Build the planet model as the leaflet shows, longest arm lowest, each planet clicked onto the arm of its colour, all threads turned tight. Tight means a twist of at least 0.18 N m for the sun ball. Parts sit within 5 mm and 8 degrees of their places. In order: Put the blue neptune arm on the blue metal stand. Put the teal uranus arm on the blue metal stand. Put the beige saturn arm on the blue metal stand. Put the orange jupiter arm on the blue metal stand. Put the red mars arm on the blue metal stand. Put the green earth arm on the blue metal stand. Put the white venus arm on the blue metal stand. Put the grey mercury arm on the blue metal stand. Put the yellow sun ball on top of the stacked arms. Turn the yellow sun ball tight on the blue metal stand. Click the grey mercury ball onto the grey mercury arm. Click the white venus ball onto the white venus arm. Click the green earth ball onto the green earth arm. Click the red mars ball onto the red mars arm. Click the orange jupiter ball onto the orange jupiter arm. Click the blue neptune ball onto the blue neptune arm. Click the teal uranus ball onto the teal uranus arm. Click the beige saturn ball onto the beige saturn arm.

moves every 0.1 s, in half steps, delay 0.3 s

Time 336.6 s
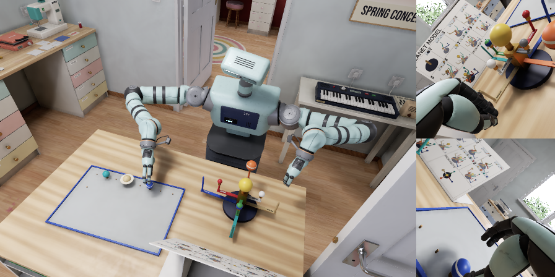C543 R454707411499594466497466406051t513508605i520571605m505572605e422677515 L589692398500600500557500582000t513465604i520458605m505459605e671661443

R501520502t500501500i500500501m500499500
R501512502t500506499i500497500m500497499
Rt499498500i500501500m501500500
hold
hold
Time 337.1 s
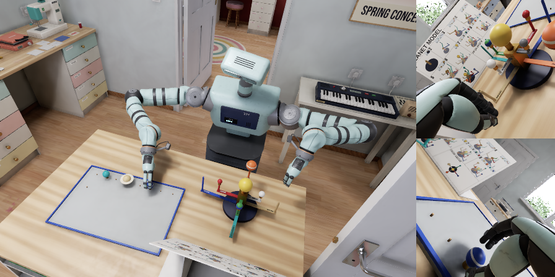C543 R454715411499594466498466406039t513514604i520565605m505566605e422681515 L589692398500600500557500582000t513465604i520458605m505459605e671661443

Rt500504500i500495500m500495500
R502494503i500495500
hold
R501496502497500499500t500504500i500496500m500495500
Rt500504500i500496500m500496500
R501498502500500500500i500496500m500496500
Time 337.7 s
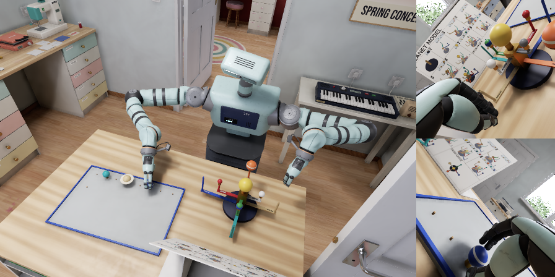C543 R454716411499594466498466406034t513516604i520563605m506563605e422682515 L589692398500600500557500582000t513465604i520458605m505459605e671661443

Rt500504500i500496500m500495500
Rt500504500i500496500m500498500
Rt500499500i500496500m500501500
Rt500503499i500499499m499498499
Rt500508498i500497499m499495498
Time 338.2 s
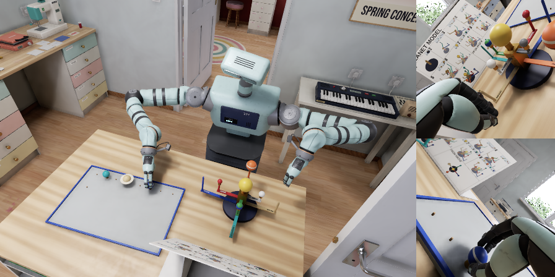C543 R454716411500594466498466406024t513520605i520557605m506557605e422682515 L589692398500600500557500582000t513465604i520458605m505459605e671661443

Rt501511498
Rm500496499
Ri499496499m500496499
R499492503m500495499
R499474503
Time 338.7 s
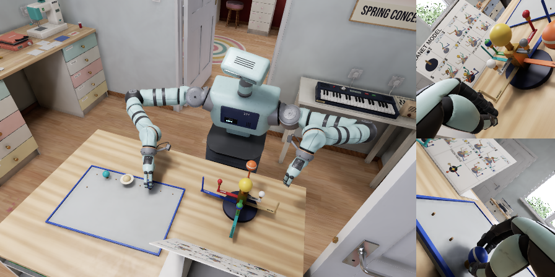C543 R454716411500594466498466406022t513522604i520556605m505556605e422682515 L589692398500600500557500582000t513465604i520458605m505459605e671661443

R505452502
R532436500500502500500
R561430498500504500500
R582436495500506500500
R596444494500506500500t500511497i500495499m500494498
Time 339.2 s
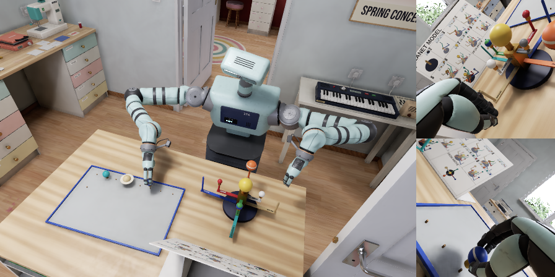C543 R455709411499594466497466406022t513522604i520556605m505556605e422679515 L589692398500600500557500582000t513465604i520458605m505459605e671661443

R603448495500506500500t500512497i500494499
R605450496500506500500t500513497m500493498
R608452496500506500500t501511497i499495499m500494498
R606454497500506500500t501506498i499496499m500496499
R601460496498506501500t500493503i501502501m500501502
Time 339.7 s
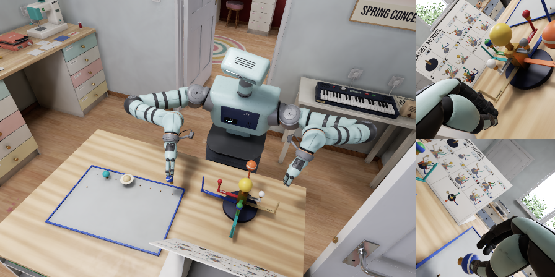C543 R479694409498594466492466406011t513529603i520552604m505553604e426679496 L589692398500600500557500582000t513465604i520458605m505459605e671661443

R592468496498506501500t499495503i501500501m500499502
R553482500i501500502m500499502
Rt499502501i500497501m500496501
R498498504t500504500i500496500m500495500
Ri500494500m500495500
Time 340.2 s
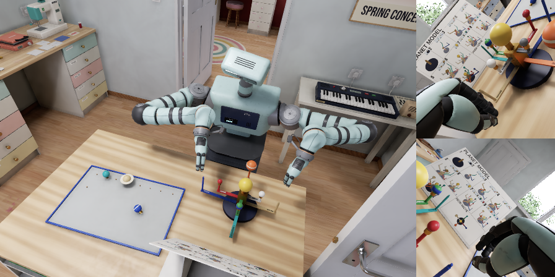C543 R506684407495594466487465407007t513530604i520551605m505549605e441670469 L589692398500600500557500582000t513465604i520458605m505459605e671661443

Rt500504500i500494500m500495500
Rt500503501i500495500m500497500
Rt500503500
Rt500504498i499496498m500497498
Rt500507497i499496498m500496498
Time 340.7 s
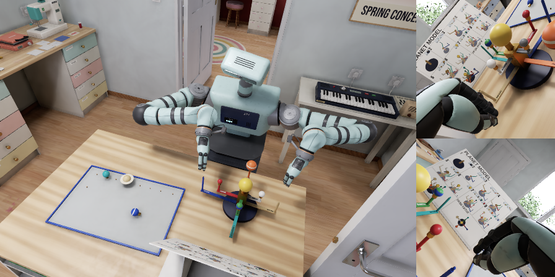C543 R507684407495594466487465407000t513534604i520544606m505543606e443669467 L589692398500600500557500582000t513465604i520458605m505459605e671661443

Rt500505499i499497499m500497499
R493500499499500498500t500503499i500499500m500499499
R473508492501500493500t500495500i501506501m500507500
R446518485503498485500t500484500i502516501m501518501
R416528474503498477500t500478500i500523500m500520500
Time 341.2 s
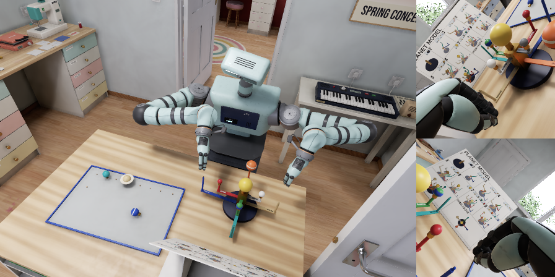C543 R506684407495594466487465407000t513535604i520542605m506542606e443670467 L589692398500600500557500582000t513465604i520458605m505459605e671661443

R396536467503498473500i500516500m499517500
R390540463504498470500i498512499m499510499
R388540464503498469500i499505499
R390540463500498468500
R389542462500500468500
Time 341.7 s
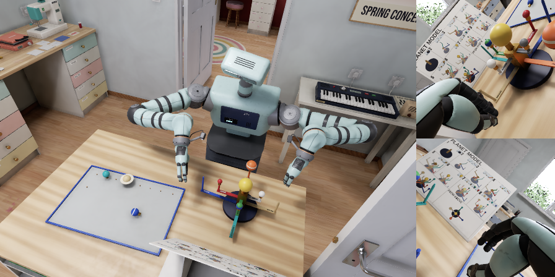C543 R487692400514594469482472406034t513515605i521562606m505562605e433680481 L589692398500600500557500582000t513465604i520458605m505459605e671661443

R389542462500500468500
R390542463501500469500
R394540463501502469500
R408536467500502472500
R433528476500502479500
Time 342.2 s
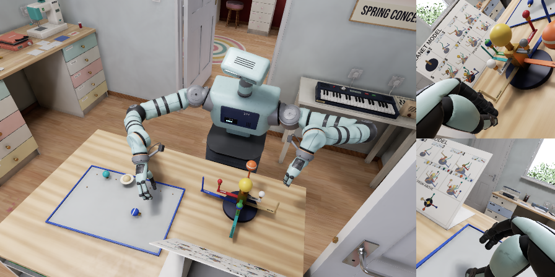C543 R457704389543586472476480405040t513513604i520566605m505566605e427690494 L589692398500600500557500582000t513465604i520458605m505459605e671661443

R460516486500502488500
R484504495
hold
R503496501498500501500
hold
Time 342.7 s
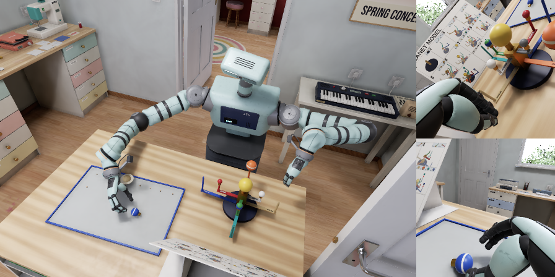C543 R437712382559576472472487405040t513513604i520566605m505566605e431697488 L588692398500600500557500582000t513465604i520458605m505459605e671661443

hold
R513508499
R524518498500498500500
R523520496
R519518496
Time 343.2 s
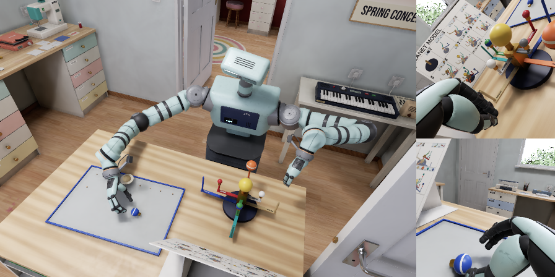C543 R438712382558576471472486405040t513513604i520566605m505566605e432697488 L589692398500600500557500582000t513465604i520458605m505459605e671661443

R518518499
R515514498
R509506500
R505500502
hold
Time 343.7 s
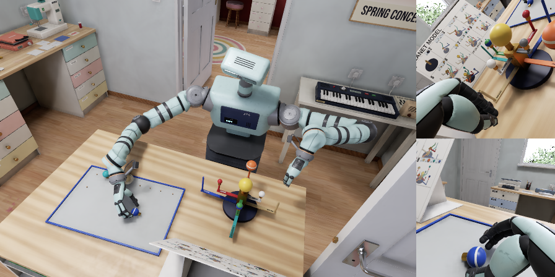C543 R443718381559576472473486405040t513513604i520566605m505566605e433700487 L589692398500600500557500582000t513465604i520458605m505459605e671661443

hold
R499496503t500503500i500497500m500497500
R499496503501500497500t500506500i500495500m500495500
hold
R501496502500500500500t500505500i500495500m500495500
Rt500504500i500496500m500495500
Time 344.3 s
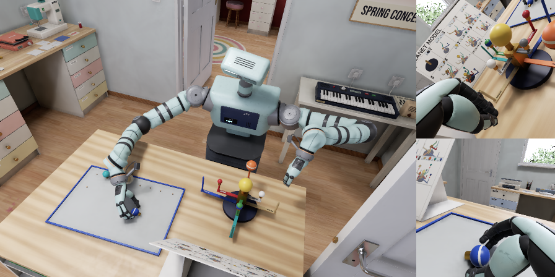C543 R444719380559576472473486405040t513513604i520566605m505565605e433701487 L589692398500600500557500582000t513465604i520458605m505459605e671661443

Rt500504500i500496500m500495500
Rt500504500i500496500m500495500
Rt500499500i500496500m500501500
Rt500501500i500499500m500499500
Rt500506499i499499500m500497499
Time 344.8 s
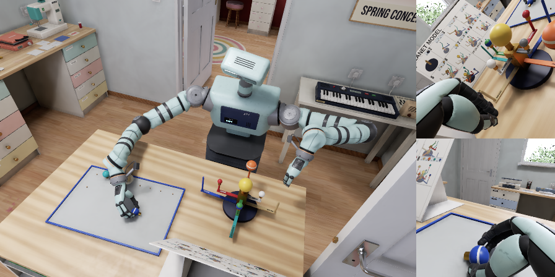C543 R444719380559576472473487405026t513520604i520558605m505558605e433701487 L589692398500600500557500582000t513465604i520458605m505459605e671661443

Rt501512497i499497499m500494498
hold
Ri500495499
Rt500509498m500494498
R500494504
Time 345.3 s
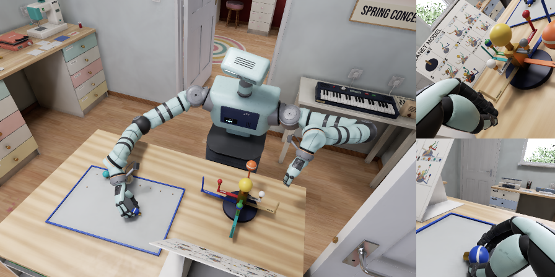C543 R444719380559576472473487405023t513521604i520557605m505557605e433701487 L589692398500600500557500582000t513465604i520458605m505459605e671661443

R502478503501500502500t500510498
R505462504501500506500
R510466506505500520500
R518476508510500534500i499495498
R526484510513500543500t501512497i499494498
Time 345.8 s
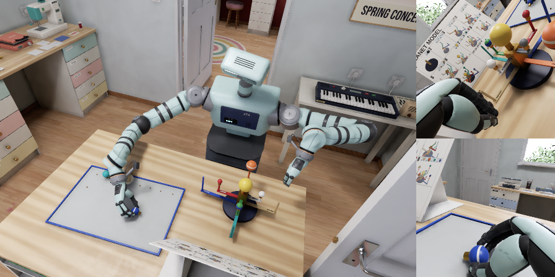C543 R444717380559576473473487405023t513521604i520557605m505557605e433700487 L589692398500600500557500582000t513465604i520458605m505459605e671661443

R531488510515500551500t502513497m500493498
R532488512516500553500t502514497
R530488513514500554500
R530488513514500554500
R532490512514500554500
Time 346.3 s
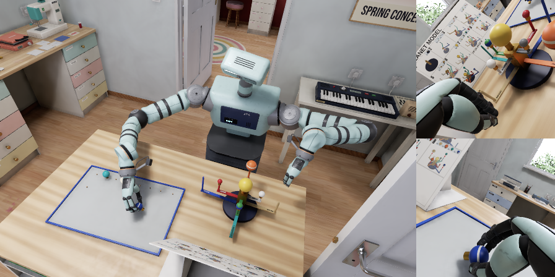C543 R448713382530593481477487404022t513521604i520556605m506557605e431690486 L589692398500600500557500582000t513465604i520458605m505459605e671661443

R532492512513498555500
R532494512512498553500
R527498512510498547500
R521502509509498536500
R513514507505500520500t501511497
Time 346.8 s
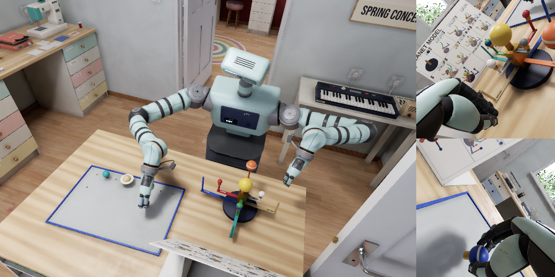C543 R455711386480598493483489402022t513522605i520556605m506557605e435683478 L589692398500600500557500582000t513465604i520458605m505459605e671661443

R505524504502500508500t501509497i499496499m499495498
R502520503501500502500
hold
R501498502500500500500
hold
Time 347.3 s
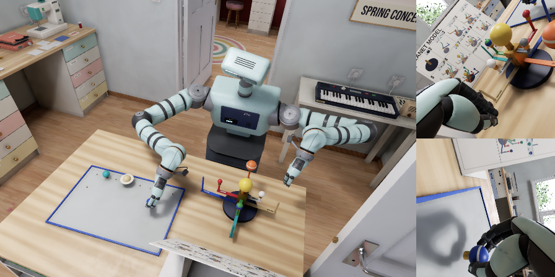C543 R459714387453588498487491401022t513521605i520556605m506557605e439683472 L589692398500600500557500582000t513465604i520458605m505459605e671661443

R499496503
R499500503
R499504503
R499506503
R499506503
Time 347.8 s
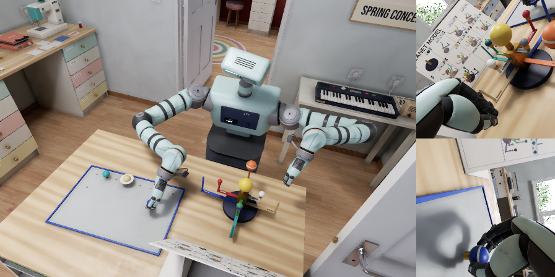C543 R459715387453588499487491401022t513521604i520557605m505556605e439684472 L589692398500600500557500582000t513465604i520458605m505459605e671661443

hold
Rt500510498
Rt500512498i499495499m500494499
Rt500513497i499494499m500494498
R499500503t500510498i499495499m500495499
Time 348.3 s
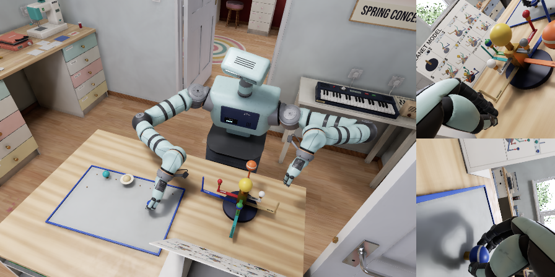C543 R459717387453588498487491401022t513521604i520557605m505556605e439685472 L589692398500600500557500582000t513465604i520458605m505459605e671661443

Rt501503499i500498499m500498499
Rt501499500i500501500m500501500
Rt501498500i500502500
Rt500498500i500502500m500502500
Rt500498500i500503500m500502500
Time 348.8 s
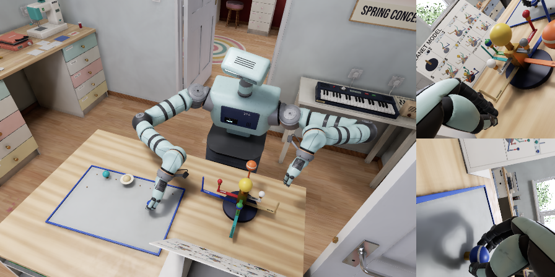C543 R459717387453588498487491401023t512521604i520557605m505557605e439685472 L589692398500600500557500582000t513465604i520458605m505459605e671661443

Rt500494500i500506500m500507500
Rt500493500i500508500m500509500
hold
Rt500496500
hold
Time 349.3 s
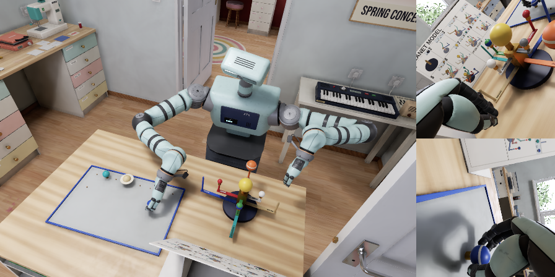C543 R459717387453588499487491401030t513518604i520561605m505560605e439685472 L589692398500600500557500582000t513465604i520458605m505459605e671661443

hold
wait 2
R499496503493500492500
R497494504488498484500
R495494507481496474500
R493494508473492465500
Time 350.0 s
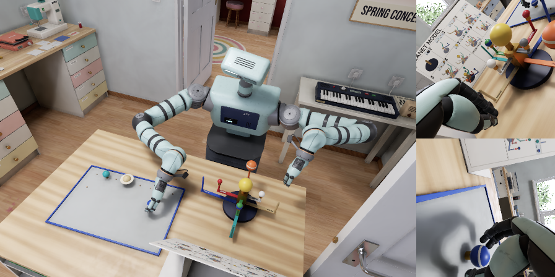C543 R459717387453588499487491401043t513511604i520567605m505568605e439685472 L589692398500600500557500582000t513465604i520458605m505459605e671661443

R493494508470490459500
R493494508471490461500
R494494506477490472500
R497496504485492481500
R499496503491496489500
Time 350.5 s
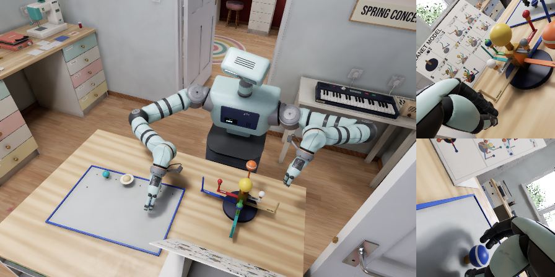C543 R458716388482595476487473404043t513511604i520567605m505568605e430689487 L589692398500600500557500582000t513465604i520458605m505459605e671661444

hold
hold
hold
hold
hold
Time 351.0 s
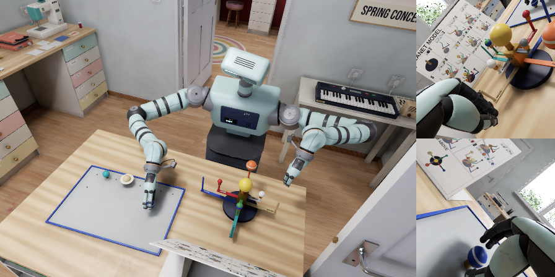C543 R458716388495594466487466407043t513511604i520567605m505568605e429690491 L589692398500600500557500582000t513465604i520458605m505459605e671661443

R499498503
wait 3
Rt500506500i500495500m501495500
R504498503501500497500
Rt500506500m500495500
R501496502500500500500t500504500i500496500m500495500
Rt500504500i500496500m500495500
Rt500504500i500496500m500495500
Rt500504500i500496500m500495500
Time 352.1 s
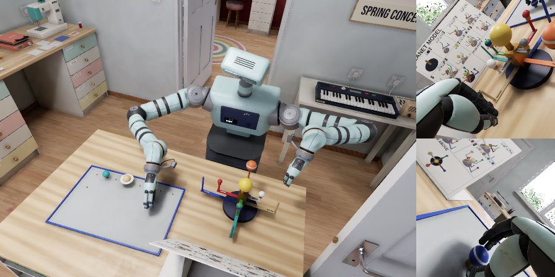C543 R458716388496594466487466407034t513516604i520563605m506563605e429690491 L589692398500600500557500582000t513465604i520458605m505459605e671661443

Rt500504500i500496500m500495500
Rt500499500i500496500m500499500
Rt500503499i500499500m500498499
Rt500508498i500498499m500496498
Rt501514497i499496499m500494498
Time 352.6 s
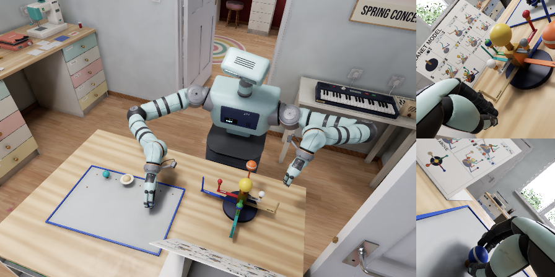C543 R458716388496594466487466407025t513520605i520558605m505557606e429690491 L589692398500600500557500582000t513465604i520458605m505459605e671661443

Rt501514497i499495499
Rt501514497i499494499m499493498
hold
R499494503i499493498m499492497
R499492503
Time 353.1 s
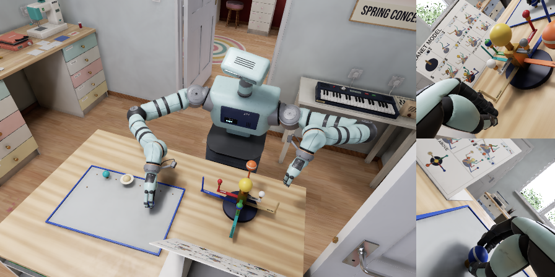C543 R458716388496594466487466407022t513522604i520557605m506557605e429690491 L589692398500600500557500582000t513465604i520458605m505459605e671661443

R501488502
R501482502
R501466502
R505450504
R528440514
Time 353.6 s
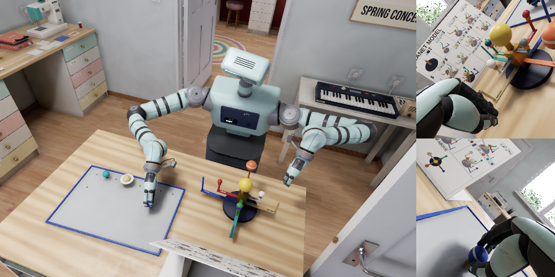C543 R458715388496594466487466407022t513522605i520556605m505556605e429689491 L589692398500600500557500582000t513465604i520458605m505459605e671661443

R554434522498500501500
R574438529
R589446535498500501500
R595452538497500499500
R598456539497500499500
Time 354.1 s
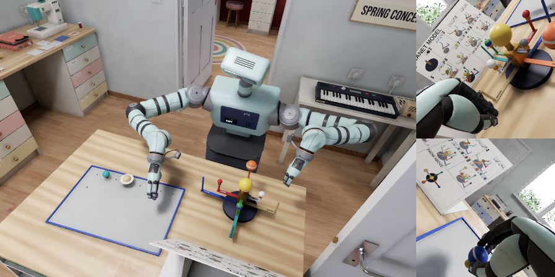C543 R466701391495594466487465407022t513522605i520556605m505556605e429682487 L589692398500600500557500582000t513465604i520458605m505459605e671661443

R598458539498500501500m500494498
R598458539498500501500
R595462538
R584472535498500501500
R555496524
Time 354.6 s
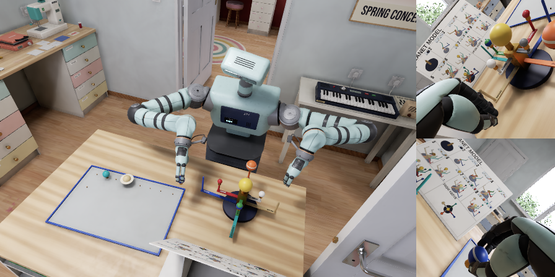C543 R490690400495593463487463408022t513522605i520556605m505556605e434677478 L589692398500600500557500582000t513465604i520458605m505459605e671661443

R526516513
R507514505
hold
Rt500513496
hold
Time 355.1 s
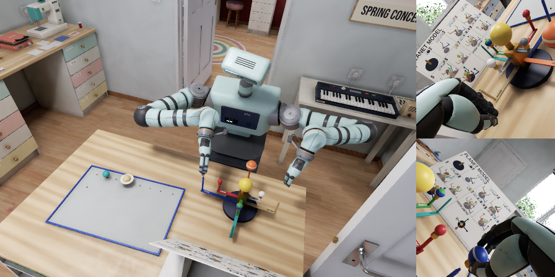C543 R508686407494592462487461409022t513522605i520556605m505556605e443672466 L589692398500600500557500582000t513465604i520458605m505459605e671661443

R500498504502500499500
R499502503507500496500
R500504500513500495500
R500504500510500497500
R501502502
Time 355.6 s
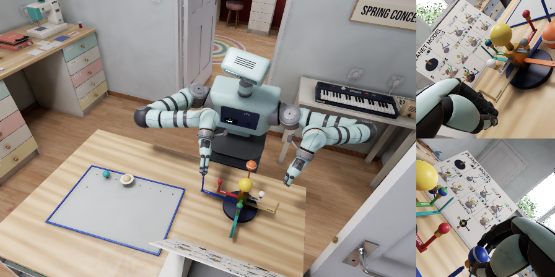C543 R508687407494593463487462408022t513522604i520556605m505556605e444672466 L589692398500600500557500582000t513465604i520458605m505459605e671661443

R498502501
hold
R497500499
R497500499
R499500503
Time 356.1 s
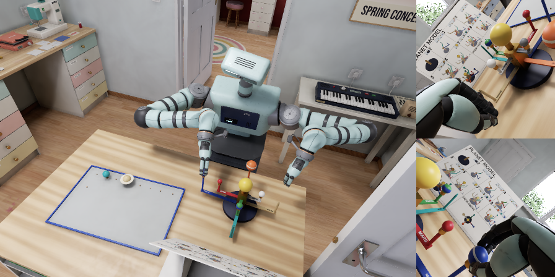C543 R509689407497595469486468406022t513522604i520556605m505556605e444672466 L589692398500600500557500582000t513465604i520458605m505459605e671661443

R500500504
hold
R499498503
R499498503
hold
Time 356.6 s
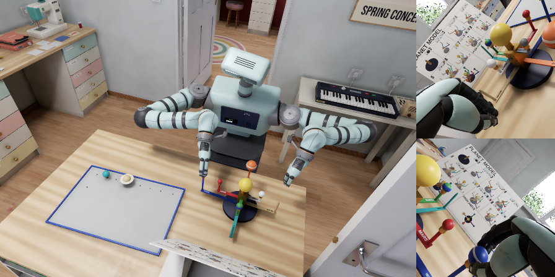C543 R508690407497595469486468406022t513522604i520556605m505556605e444673466 L589692398500600500557500582000t513465604i520458605m505459605e671661443

hold
R500500504t501521493i499490497m500490497
R500504504t502530487i498485495m500486494
R499506503t503531487
R497510504i498484495m500485494
R497514502
R498520501
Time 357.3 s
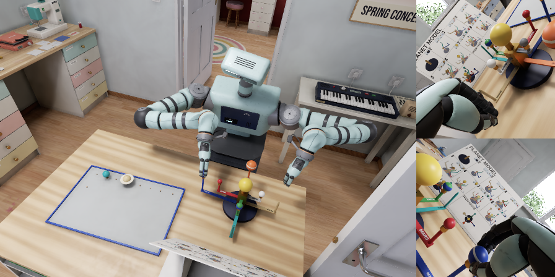C543 R508691407497595468486468406020t512523604i520556605m505556605e444673466 L589692398500600500557500582000t513465604i520458605m505459605e671661443

R498520501
R500518500
R502516499
Ri498484495m499483493
hold
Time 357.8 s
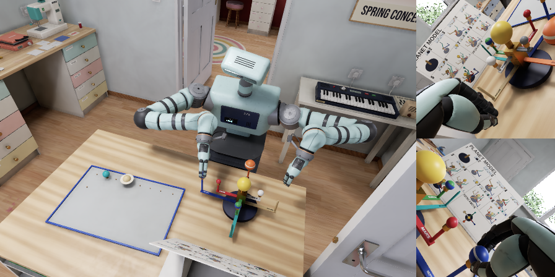C543 R507693407496595468486468406020t512523604i520556605m506556605e443675467 L589692399500600500557500582000t513465604i520458605m505459605e671661443

hold
R506502499t504525490i499487496m499486494
R506494499t504522493i499489497m499487496
R507488501t503519494i499490497m499489496
R504488503t502518495i499491498
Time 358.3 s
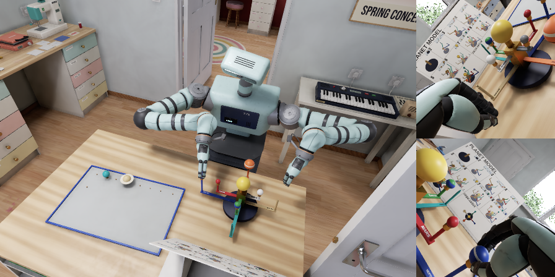C543 R507693407496595468486468406020t511523604i519556605m506556605e443675467 L589692399500600500557500582000t513465604i520458605m505459605e671661443

R499492503t502516495m499490496
R499492503i499492498m500491497
R499490503t501515496m500492497
R499490503i498493498
R500490504m500493497
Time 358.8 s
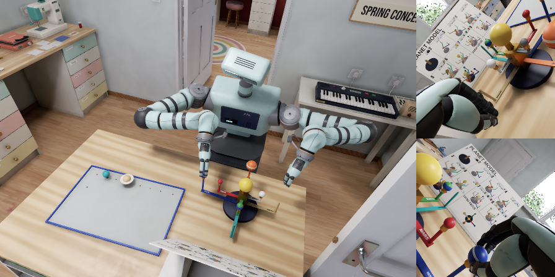C543 R508691407497595469486469406021t512522604i521556605m505555605e444673466 L589692398500600500557500582000t513465604i520458605m505459605e671661443

Ri499494499m500494498
Rt501514496
hold
Rt501510497i499496498m500495498
Rt500503499i500499499m500498499
Rt500499500i500501500m500501500
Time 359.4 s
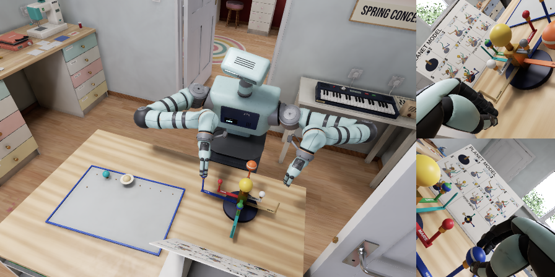C543 R508690407497595468486468406020t511523604i520556605m506555605e444672466 L589692398500600500557500582000t513465604i520458605m505459605e671661443

Rt500499500i500502500m500502500
Rt500498500i500502500m500502500
Rt500498500i500503500m500503500
Rt501494500i500506500m500506500
Rt501492500i500508500m500509500
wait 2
Rt501498500
hold
